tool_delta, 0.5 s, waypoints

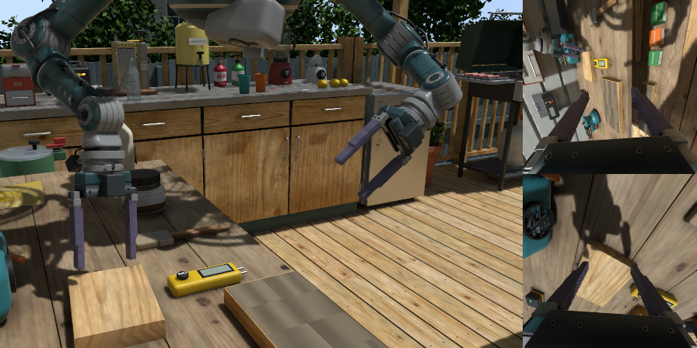R -250 372 752, 3 97 -26, 70 16 70, 80. L 165 263 854, -72 61 -33, 54 79 29, 80. Camera 431, 0 29 96, 100 -1 0

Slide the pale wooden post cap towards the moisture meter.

R504501519498500480500 L500500500
